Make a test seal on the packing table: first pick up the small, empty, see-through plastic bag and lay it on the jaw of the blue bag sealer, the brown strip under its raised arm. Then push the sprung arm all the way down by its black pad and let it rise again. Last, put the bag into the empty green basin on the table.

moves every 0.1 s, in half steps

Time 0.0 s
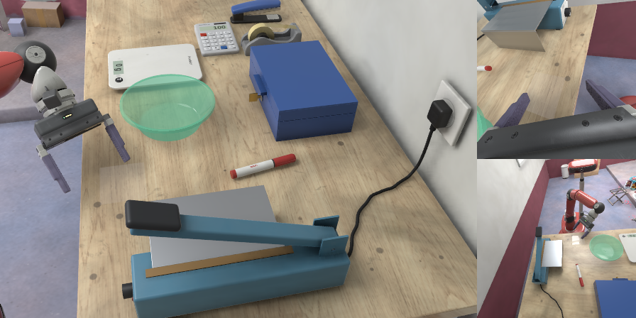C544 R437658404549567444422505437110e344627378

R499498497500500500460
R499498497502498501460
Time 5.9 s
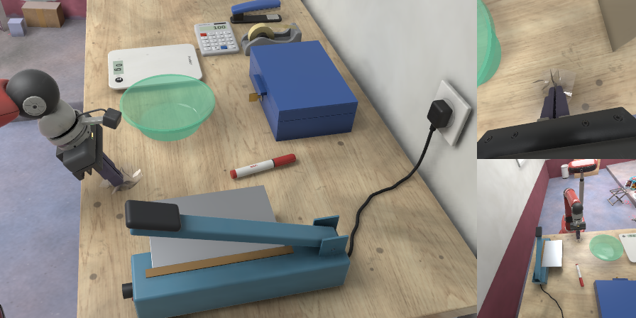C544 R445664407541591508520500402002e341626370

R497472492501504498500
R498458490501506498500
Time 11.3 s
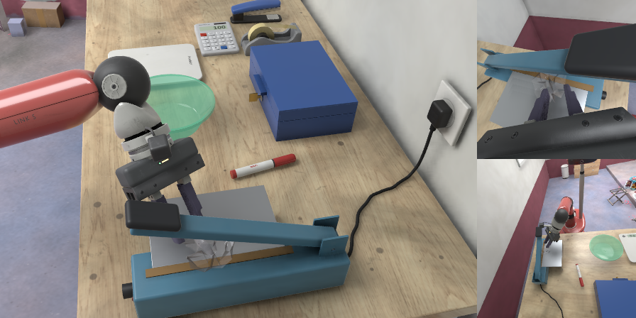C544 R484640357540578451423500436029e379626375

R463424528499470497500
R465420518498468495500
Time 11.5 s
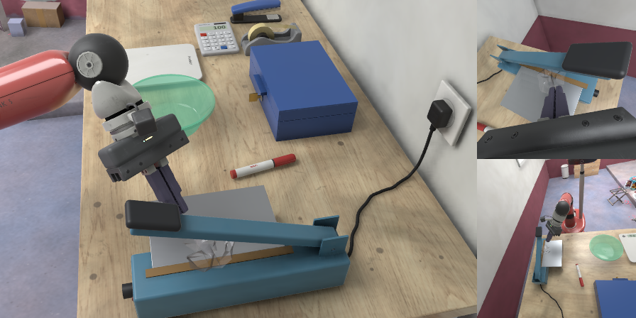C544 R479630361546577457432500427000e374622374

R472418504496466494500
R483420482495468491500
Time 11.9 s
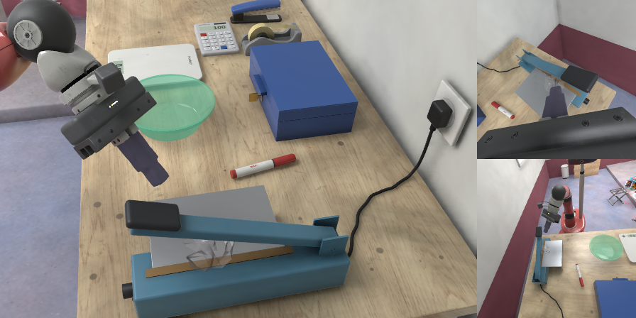C544 R475613359560572466450500413000e367618370

R504472437498488495500
R507486442
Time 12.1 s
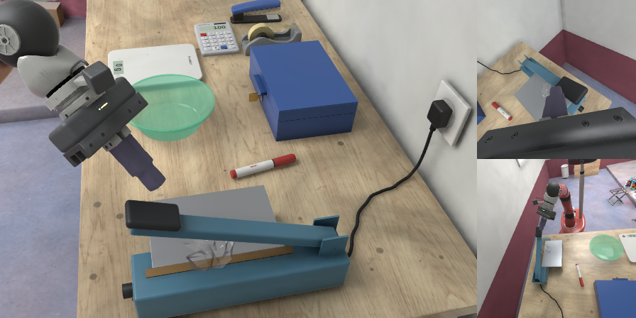C544 R475610352563571468455500411000e367618367

R506496459
R502500479
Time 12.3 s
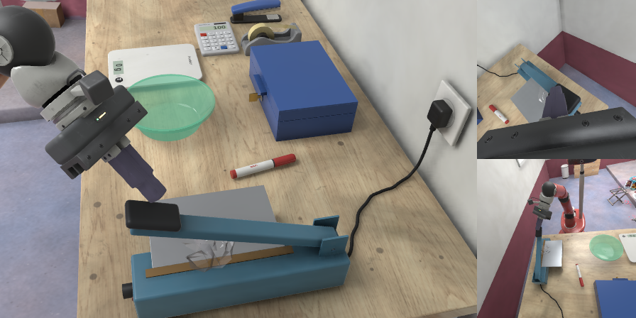C544 R476609348563571468455500411000e368619365

R498498490
hold
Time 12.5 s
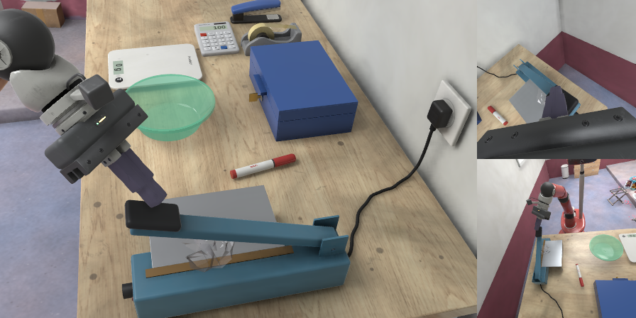C544 R476609346563571468455500411000e368619365

hold
R498506499
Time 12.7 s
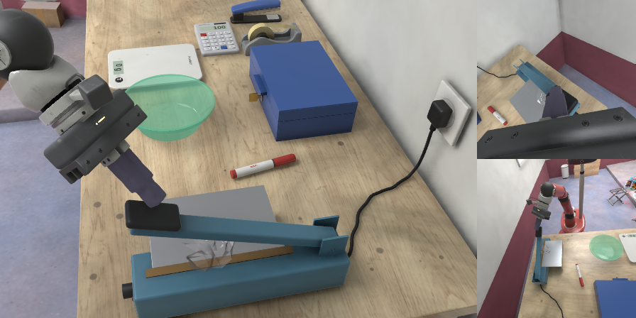C544 R476609346563571468455500411000e368619365

R498514499
R494526500
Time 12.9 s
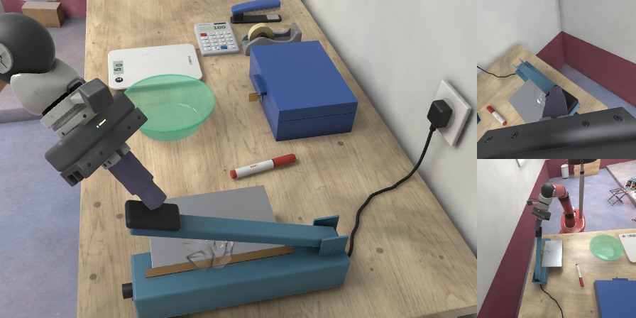C544 R476611346563571468455500411000e366618365

R490538498
R483548495
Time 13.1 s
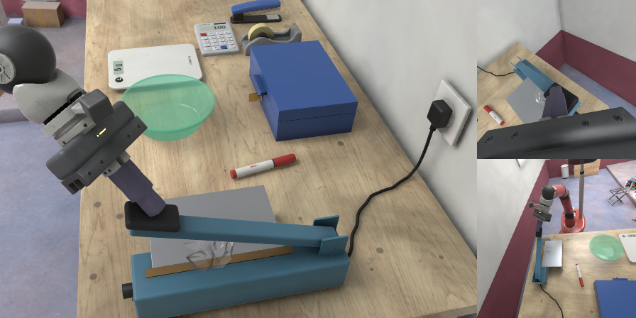C544 R475615346563571468455500411000e362616365

R481558494
R483562495
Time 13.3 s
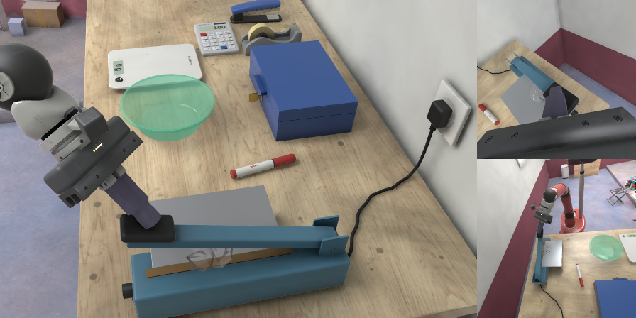C544 R473621346563570468455500411000e356613365

R484560496
R484556496
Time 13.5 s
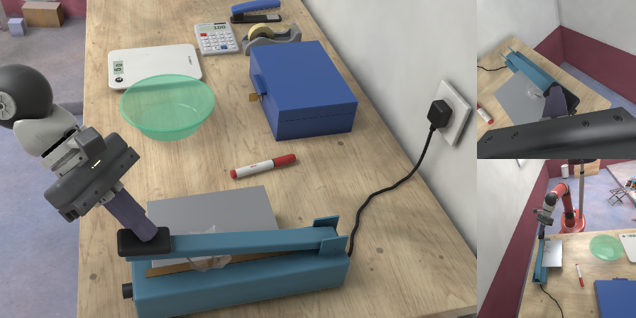C544 R472627346564570468455500411000e351612365

R487550495
R493542497
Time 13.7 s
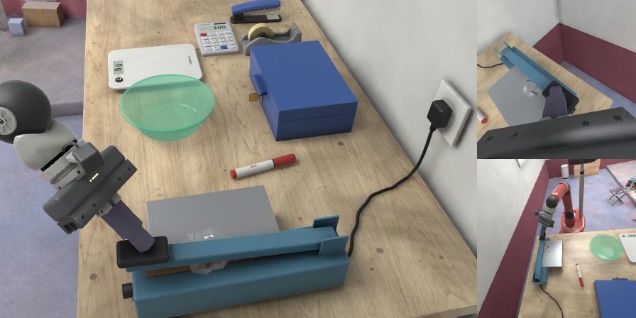C544 R471631346564570468455500411000e348611365

R497536497
R499526497
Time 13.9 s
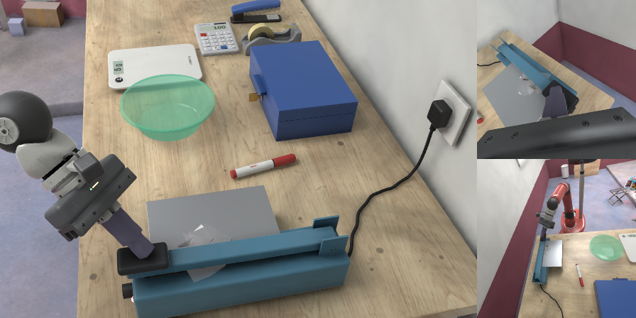C544 R470636346564570468455500411000e347611365

R500518496
hold
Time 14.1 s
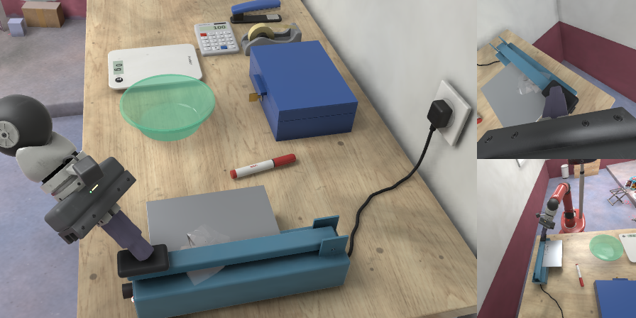C544 R470636346564570468455500411000e346611365

hold
hold
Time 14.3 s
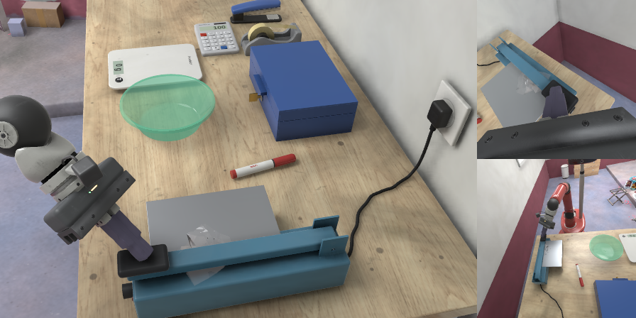C544 R470636345564569468455500411000e346611365

R503504497
R503492497
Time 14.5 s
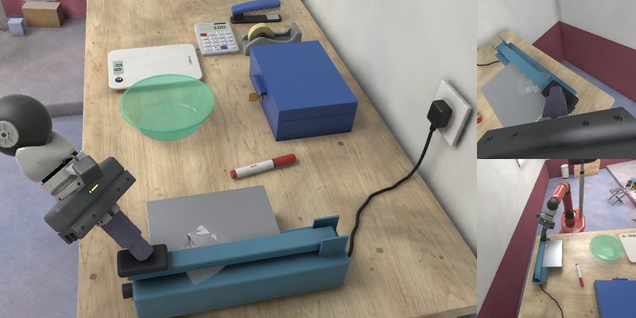C544 R470636345564570468455500411000e347611365

R507468499
R509444499
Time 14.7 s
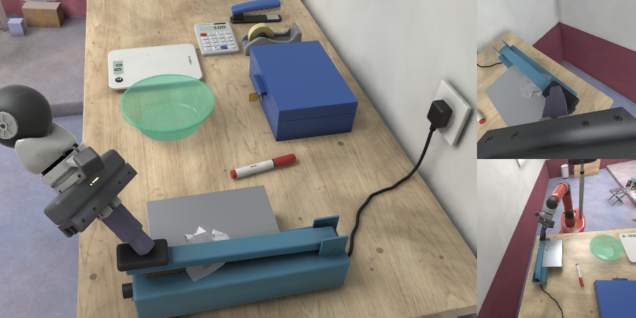C544 R471631346564570468455500411000e348611365

R514434502
R519430501
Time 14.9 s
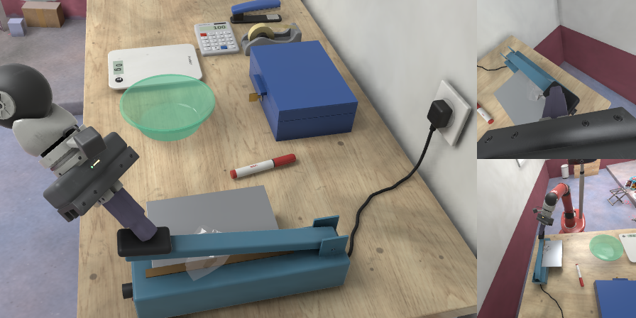C544 R472626346563570468455500411000e352612365

R520428504
R516430509
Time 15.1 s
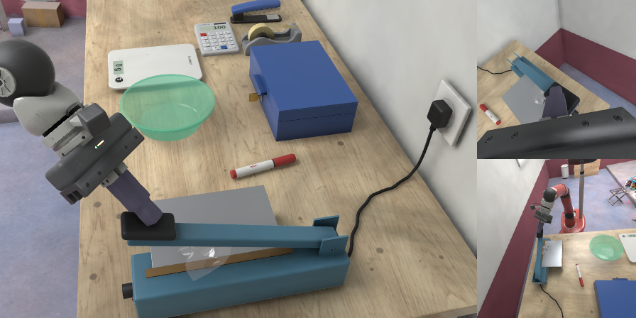C544 R475616347563571468455500411000e358614365

R506442528
R498462547
